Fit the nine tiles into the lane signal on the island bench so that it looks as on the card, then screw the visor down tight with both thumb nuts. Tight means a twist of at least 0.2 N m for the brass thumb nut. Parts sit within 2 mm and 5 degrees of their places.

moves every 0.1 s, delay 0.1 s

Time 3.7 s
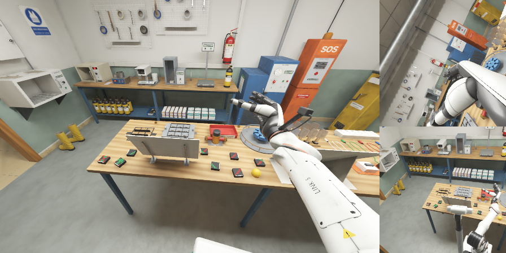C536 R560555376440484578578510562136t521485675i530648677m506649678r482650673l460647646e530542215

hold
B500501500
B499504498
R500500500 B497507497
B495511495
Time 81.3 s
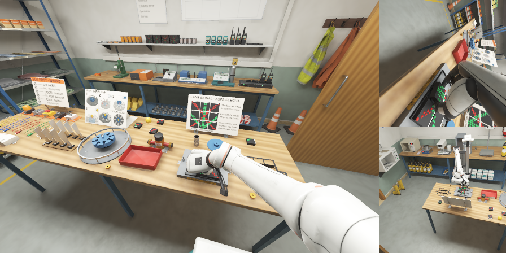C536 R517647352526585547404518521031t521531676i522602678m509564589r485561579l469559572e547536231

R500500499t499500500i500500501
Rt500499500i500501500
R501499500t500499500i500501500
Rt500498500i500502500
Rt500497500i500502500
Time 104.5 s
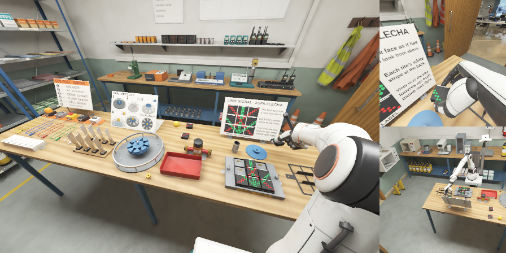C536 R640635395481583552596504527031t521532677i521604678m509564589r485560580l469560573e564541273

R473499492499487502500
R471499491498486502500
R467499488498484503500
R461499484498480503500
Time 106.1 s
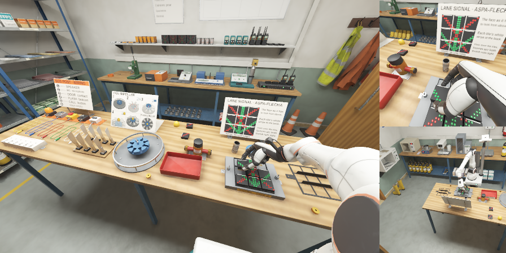C536 R573639356447585499526517595031t521531677i521603678m509564589r486561579l469560573e547535250

hold
hold
hold
hold
R500500499
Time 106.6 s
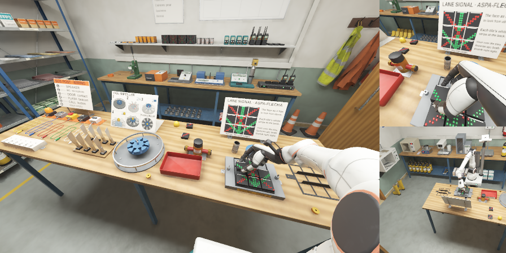C536 R572642355446584498525519595031t521531677i521603678m509564589r486561579l469560573e548535251

R500501500
hold
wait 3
R500499499
hold
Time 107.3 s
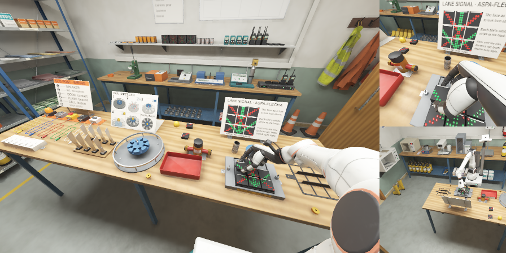C536 R572642355446584498525519595031t521531677i521603678m509564589r486561579l469560573e548535252

hold
R501506499
R502512498501500499500
R502512498
R500507499
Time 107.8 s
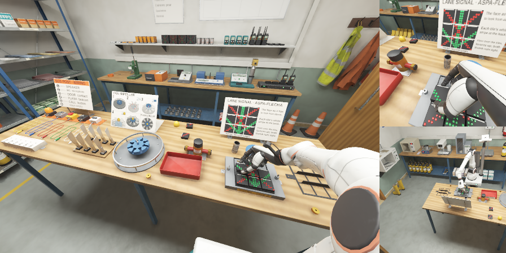C536 R573645355447585498525518595031t521531677i521603678m509564589r486561579l469560573e549535252

R499504501
R498501502
R499501501501500503500
R501502500501501505500
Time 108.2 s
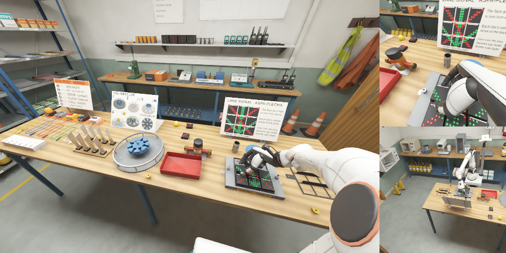C536 R572647355447585498525518595031t521531677i521603678m509564589r486561579l469560573e550535253

R503502499501501506500
R502501499502500505500t502514497i502487497
R502501499501500503500
hold
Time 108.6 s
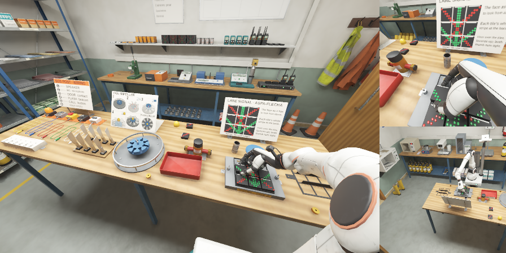C536 R573648355441580500524518595031t522531677i521603678m509564589r486561579l469560573e552536256

hold
R500500500
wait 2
Rt500507499i500494499
Rt500501500i500500501
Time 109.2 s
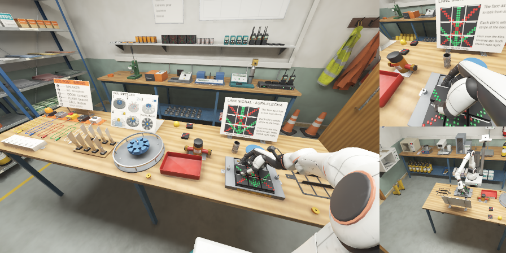C536 R573648355440580500524518595031t522531676i522603677m509564589r486561579l469560573e553536257

Rt500499500i500501500
Rt500498500i500501500
Rt500498500i500502500
Rt500498500i500503500
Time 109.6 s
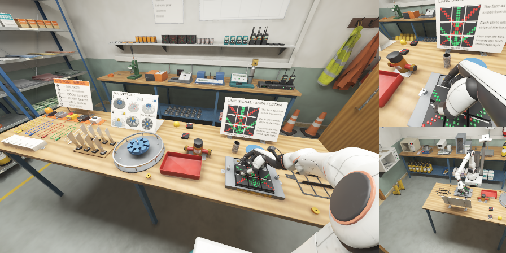C536 R573648355440580500524518595035t522528677i521605678m509564589r486561579l469560573e553536257

Rt500493500i500505500m500498506r500500504l501497503
R500499499t499493500m500499508r500498505l500498504
Rt499496500m500499508r500497510l501497507
Rm500500509l501499504
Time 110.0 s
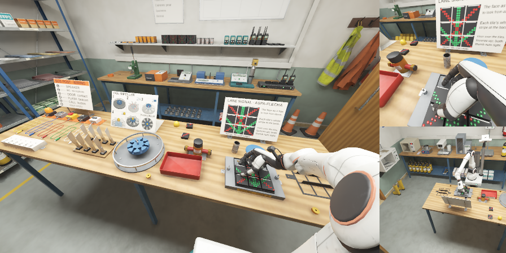C536 R573648355440580500524518595043t522522677i521609678m509563596r486559584l469558576e553536257

Rt500501500m500499508r500500505
Rr500500503l501500502
R500493499r500500503
R500483499m500500501l500500502
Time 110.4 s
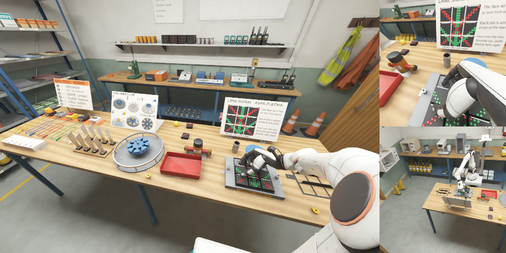C536 R573648355440580500524518595042t521523677i521610678m509562604r486558591l470556580e553536257

R500481500r500499502l500500502
Rl500500503
hold
R500500499l501499502
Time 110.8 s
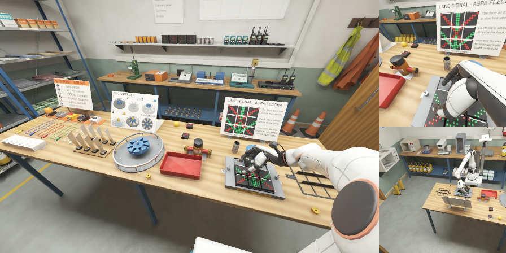C536 R573642355440580500524518595042t522523677i521610678m509562605r486557594l469556584e551535254

hold
R499493500t500497500i500504500
R499484503
R496477513501500499500t500497500
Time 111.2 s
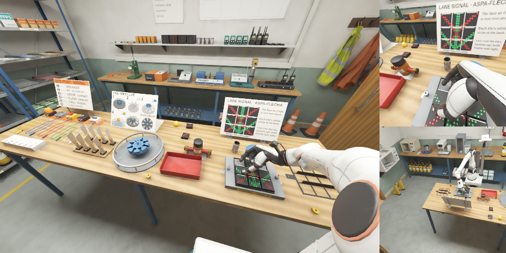C536 R573640356440580500524518595044t522521677i521612678m509562605r486557594l470555585e550535254

R491476529
R486482544501499498500
R484490554502499498500
R482496559503500498500
